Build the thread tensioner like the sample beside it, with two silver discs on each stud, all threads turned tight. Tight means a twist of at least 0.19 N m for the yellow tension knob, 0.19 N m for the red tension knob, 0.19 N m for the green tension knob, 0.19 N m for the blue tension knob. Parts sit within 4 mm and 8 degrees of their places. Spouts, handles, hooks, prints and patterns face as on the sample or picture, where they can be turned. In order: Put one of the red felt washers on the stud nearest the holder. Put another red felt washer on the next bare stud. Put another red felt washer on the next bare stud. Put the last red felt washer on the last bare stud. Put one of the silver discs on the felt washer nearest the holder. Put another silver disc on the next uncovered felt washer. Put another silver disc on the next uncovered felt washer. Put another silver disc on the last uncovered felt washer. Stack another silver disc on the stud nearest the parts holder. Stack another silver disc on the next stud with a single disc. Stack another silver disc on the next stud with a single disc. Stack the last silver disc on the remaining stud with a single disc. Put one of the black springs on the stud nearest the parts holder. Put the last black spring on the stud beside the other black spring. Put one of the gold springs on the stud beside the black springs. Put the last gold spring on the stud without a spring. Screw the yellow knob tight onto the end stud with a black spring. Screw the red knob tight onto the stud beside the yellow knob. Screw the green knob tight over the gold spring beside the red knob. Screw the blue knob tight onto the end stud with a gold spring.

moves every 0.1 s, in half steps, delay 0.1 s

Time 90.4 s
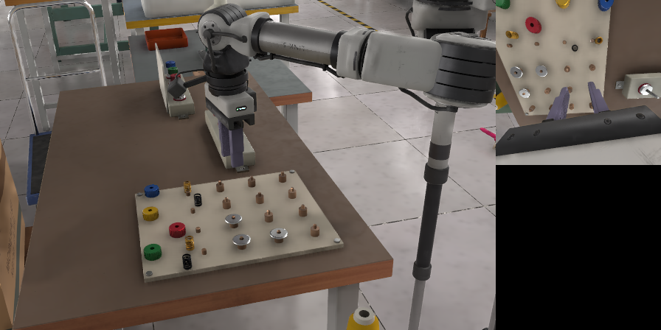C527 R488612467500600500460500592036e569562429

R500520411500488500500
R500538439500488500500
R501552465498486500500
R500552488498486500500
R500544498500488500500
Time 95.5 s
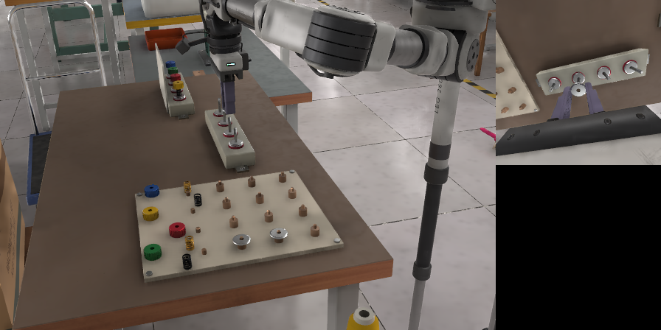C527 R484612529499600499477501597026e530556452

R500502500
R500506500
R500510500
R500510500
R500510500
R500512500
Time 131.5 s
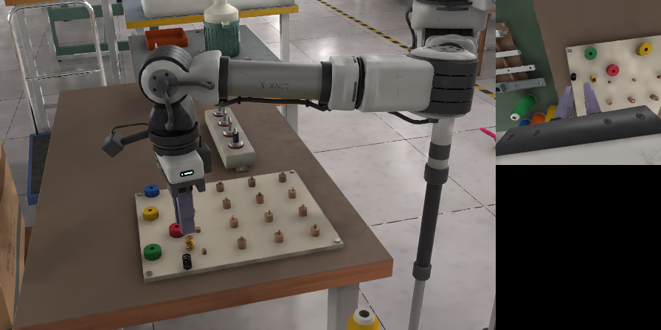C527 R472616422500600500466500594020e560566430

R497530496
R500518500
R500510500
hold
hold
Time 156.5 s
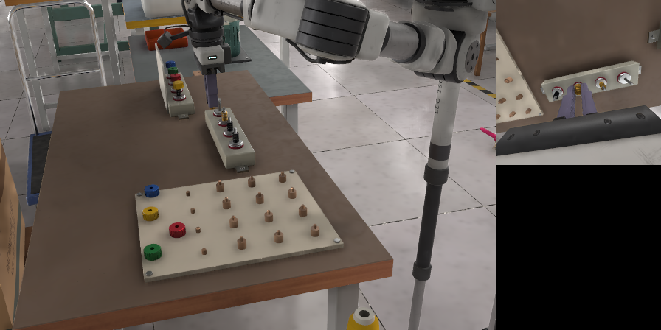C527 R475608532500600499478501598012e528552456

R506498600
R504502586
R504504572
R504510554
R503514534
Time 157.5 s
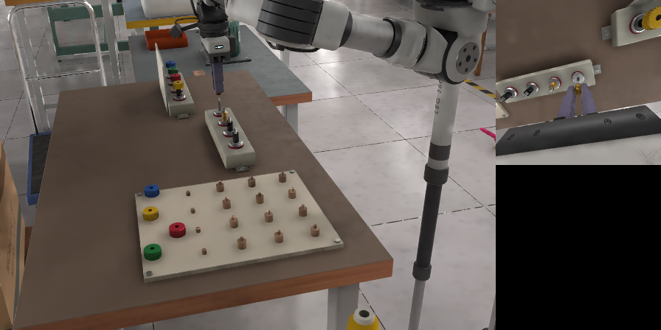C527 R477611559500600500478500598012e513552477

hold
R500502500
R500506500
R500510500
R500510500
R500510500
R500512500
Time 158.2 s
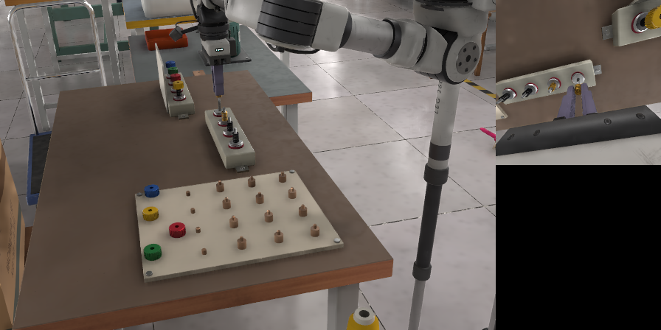C527 R477613559500600500478500598012e513553477

R500512500
R500510500
R500510500
R500510500
R500510500
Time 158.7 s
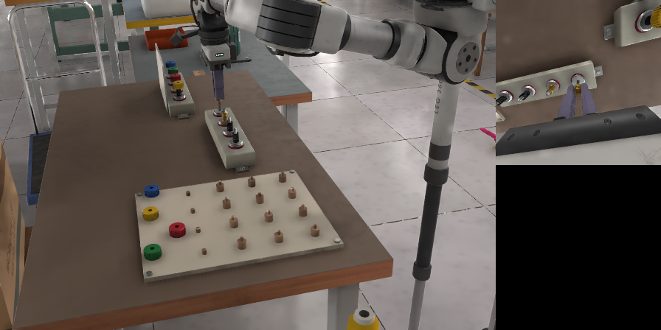C527 R477616559500600500478500598012e513554477

R500510500
R500510500
R500510500
R500512500
R500512500
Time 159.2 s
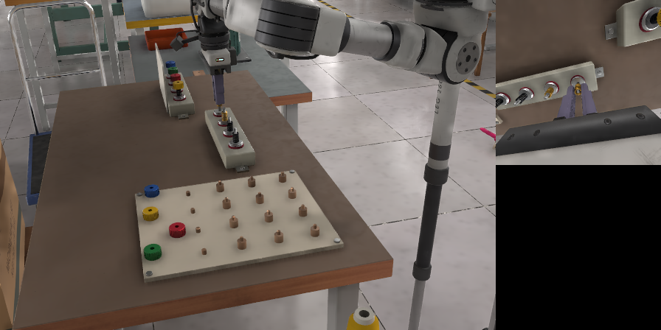C527 R477618559500600500478500598012e512555477

R500510500
R500510500
R500508500500498500510
R500504500500498500508
hold
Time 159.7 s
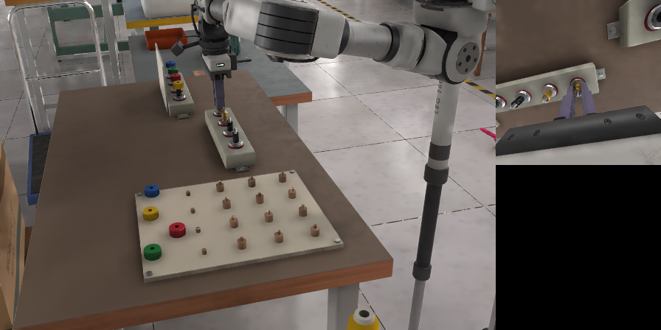C527 R477621559500600500477500597012e512556477

hold
hold
hold
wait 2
R500490500
R500476500
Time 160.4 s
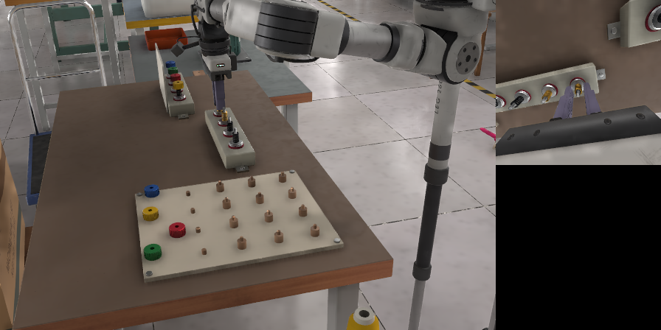C527 R477621559500600500477500597020e512556477

R499458496
R496450486500498502514
R488458455500488500500e524472472
R480476426500474500500
R475492405500458500500
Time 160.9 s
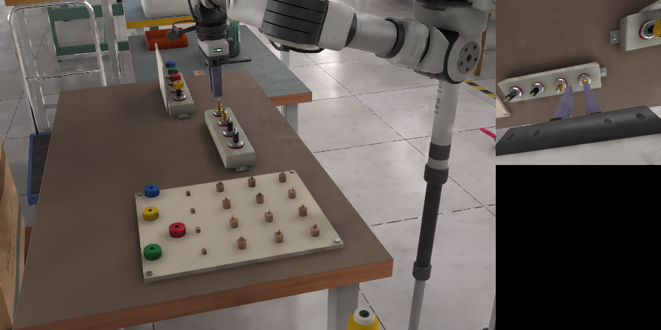C527 R475611553499600500471500596020e515551474

R473500397500444500500e539508436
R473502391500436500500e537526434
R471504391500434500500
R471504391500436500500
R471504393498436500500
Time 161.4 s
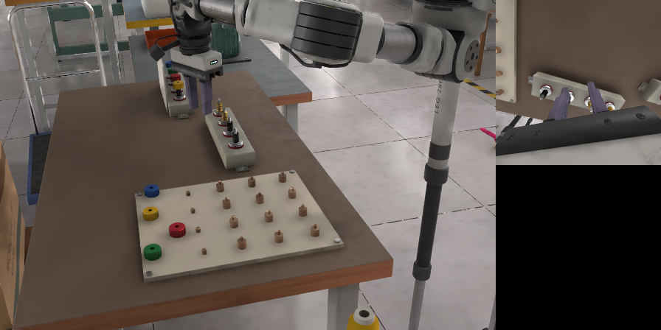C527 R468611525499600500427499568034e526553458

R473504393498436500500
R473504393500436500500
R473504393500436500500
R471502393500436500500
R471502393500436500500
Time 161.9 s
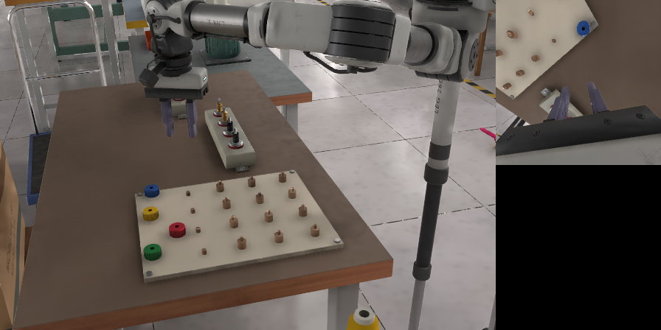C527 R461612496499600500401499515034e536553448

R471504391500436500500
R471504393498436500500
R473506395498434500500
R474508403498436500500
R478516414500436500500
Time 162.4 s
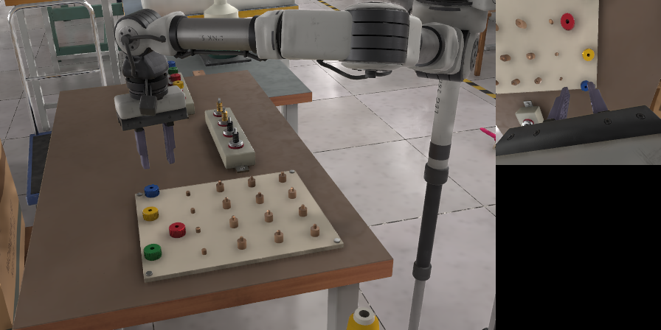C527 R454613468500600499410499457034e541553444

R483530440500436500500
R491542465498438500500
R496540486498450500500
R497530496500464500500
R500518500500482500500
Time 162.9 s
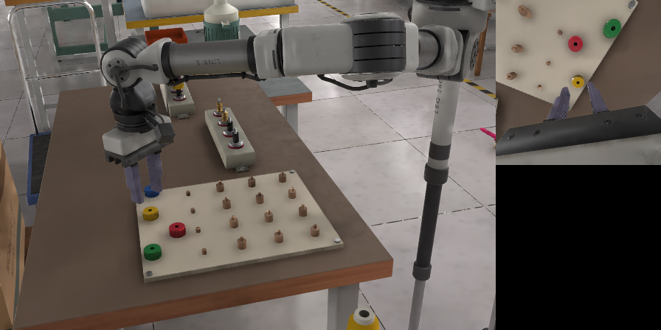C527 R451621456500600499444499417034e540557443

R500510500
hold
hold
hold
R500510502
R500518502
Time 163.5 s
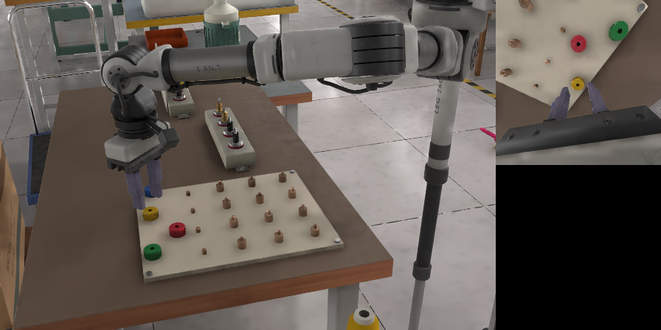C527 R451623456500600499448499415034e540558443

R500524502
R500524502
R502522502
R500518500
R500514498
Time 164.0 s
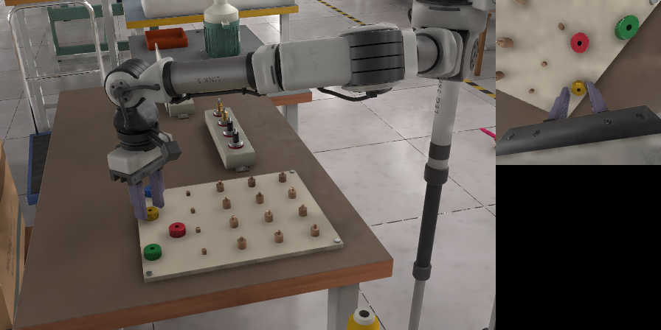C527 R451629456500600499448499415034e539560443

R500510500
hold
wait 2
R500500500500500500486
hold
hold
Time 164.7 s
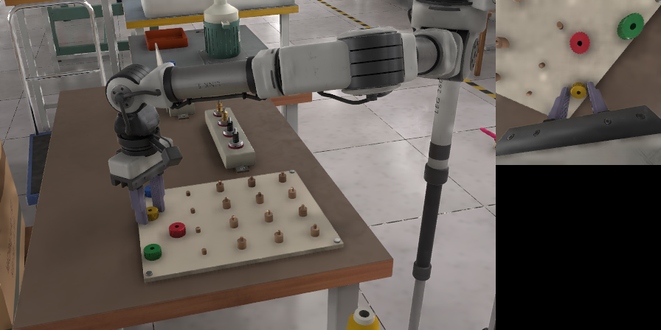C527 R451631456500600499448499415034e539561442

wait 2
R500500500500500500492
R500496500
R500492500
R500480500
R500468498
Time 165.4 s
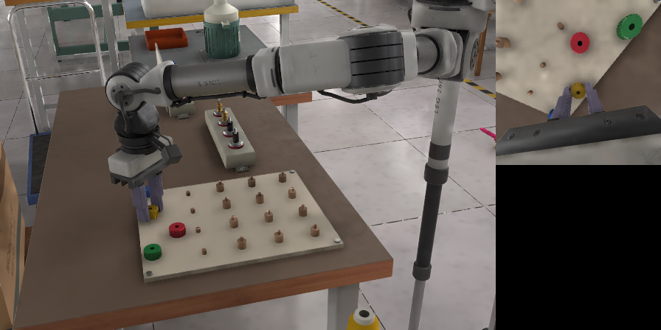C527 R451630456500600499448499415026e539561443

R500452500500490500500
R500438502500476500500
R510432517500456500500
R526436541500436500500e521456503
R541452563500424500500e525476492
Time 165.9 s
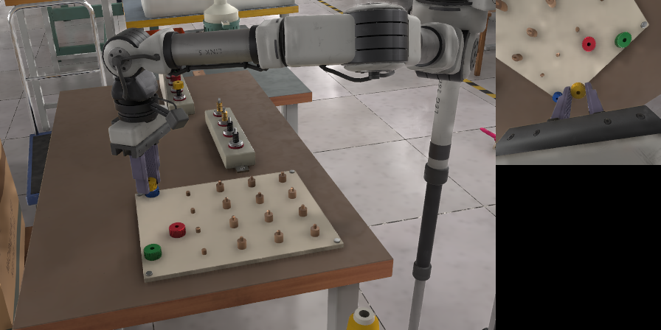C527 R453615459499600499469499405026e541554444

R549474578500420500500e524496486
R554492583500418498500e520510483
R556498585500418498500e515504490
R555498587502418500500e509506493
R555496587502418500500e507502495
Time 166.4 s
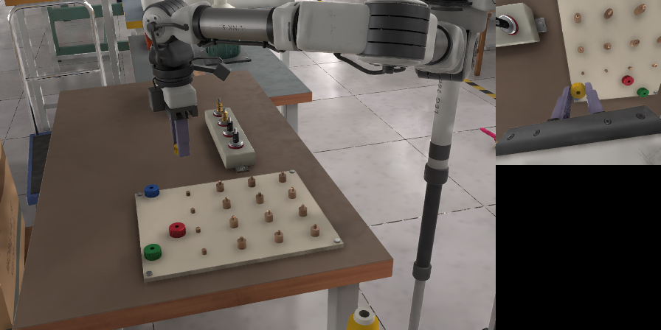C527 R466610480499600498541499409026e547551441

R554496585502418500500e500494502
R556498585500418498500e494498503
R554498583500416498500e489502506
R549498578500416500500e485508506
R541500565500418500500e487496510
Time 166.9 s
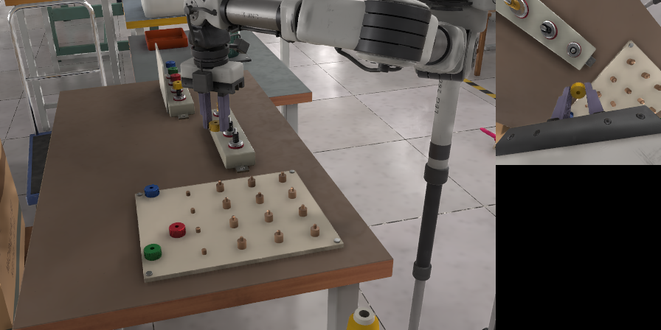C527 R480610502499600498592500461026e546551441

R534504554502418500500
R526510541502428498500
R516514526500444500500
R508512513500464500500
R503510504
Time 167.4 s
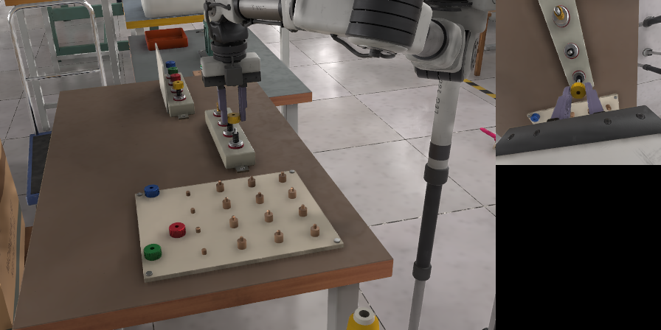C527 R487612514499600499598501521026e544546445

hold
R500502500500500500500
hold
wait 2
R500504500500498500500
R500508500500494500500
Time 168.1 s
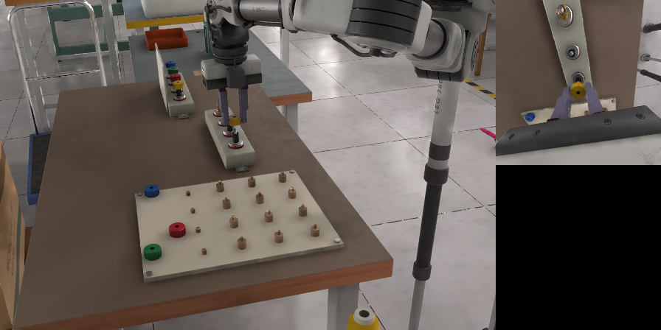C527 R487613514500600499597501525026e544546445

R500510500
R500510500
R500512500
R500512500
R500512500
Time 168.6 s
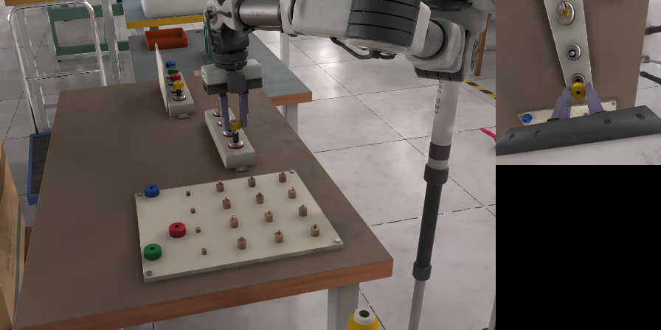C527 R487616514500600499596501528026e544547445

R500512500
R500512500
R500510500
R500500500500500500500
hold
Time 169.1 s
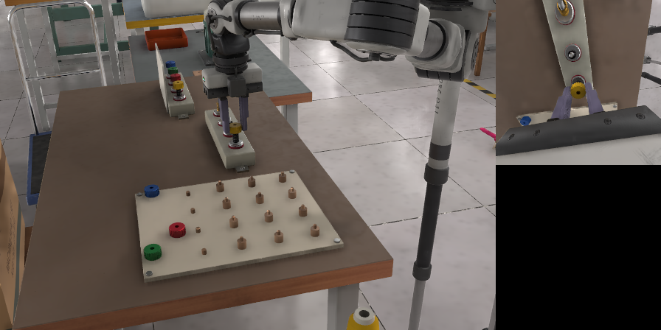C527 R487617514499600499596501528026e543548445

hold
hold
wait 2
R500500500500506500490
R500502498500546500500
R500502498500588500500
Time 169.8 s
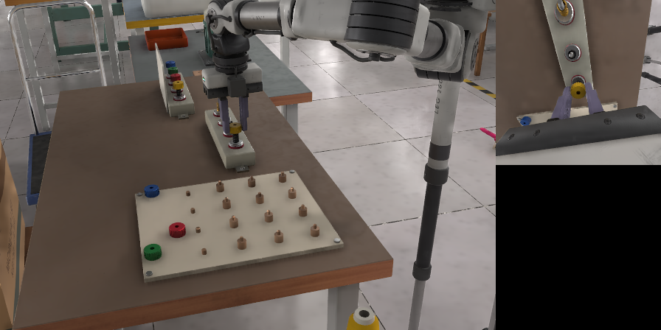C527 R487617514499600499596501526026e543548445

R500502500500610500500
R500502500500614500500
R500502500500616500500
R500502498500616500500
R500502498500616500500e493538493
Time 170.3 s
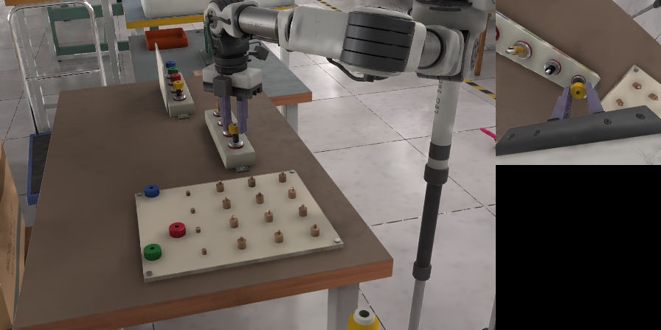C527 R487617514499600499579500439026e542555443

R500502498500614500500
R500502500500614500500
R500502500500616500500
R500502498500616500500
R500502498500614500500
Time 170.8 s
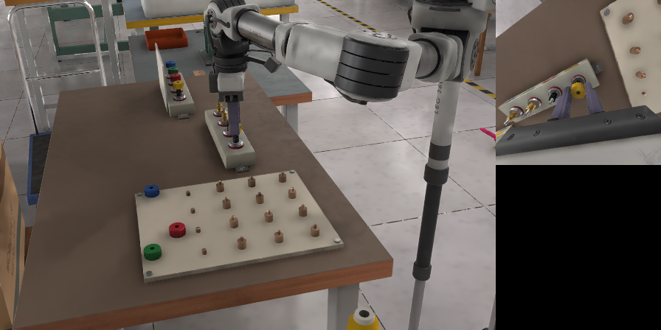C527 R487617514499600499486499401026e540563442

R500502498500614500500
R500502498500616500500
R500502498500616500500
R500502498500616500500
R500502498500616500500e496530499
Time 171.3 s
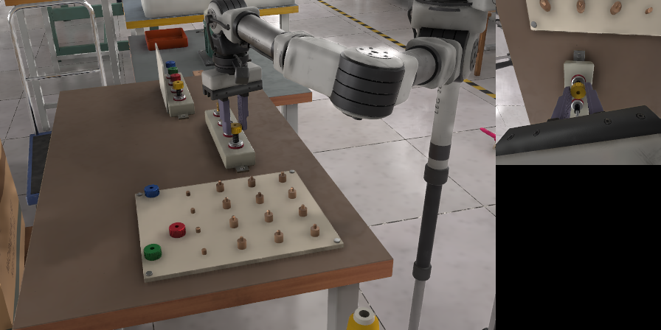C527 R487617514499600499412499452026e539569441

R500502498500614500500
R500500498500614500500e502492500
R500500498500616500500e504484499
R500500498500616500500
R500500498500614500500
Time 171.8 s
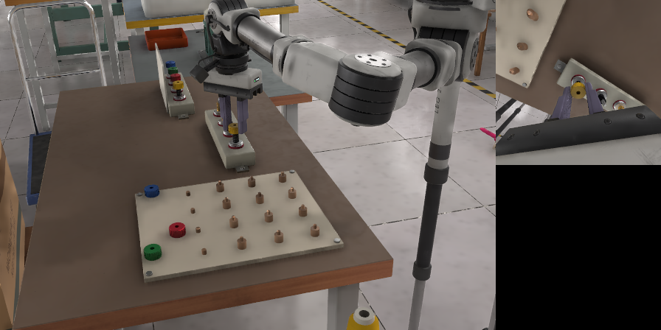C527 R487618514499600499421500561026e538571441

R500500498500614500500e498510500
R500500498500614498500e502484500
R500500498500614498500
R500500498500614500500
R500500498500616500500
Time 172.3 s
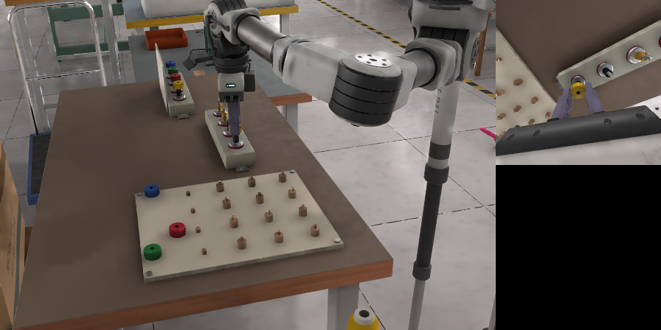C527 R487618514499600499513501599026e538572441

R500500498500608500500
R500500498500568500500
R500500498500526500500
hold
hold
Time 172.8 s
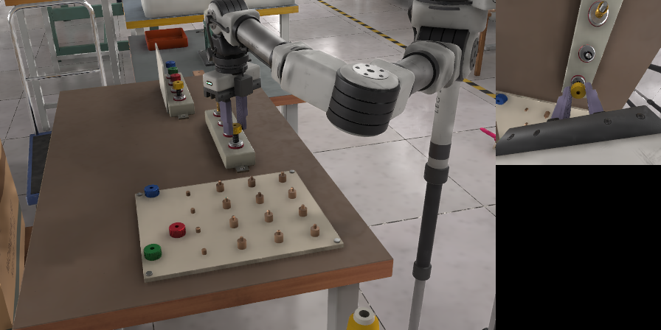C527 R487618514499600499576501566026e538575441

R500500498500498500510
R500500498500498500508
hold
hold
hold
hold
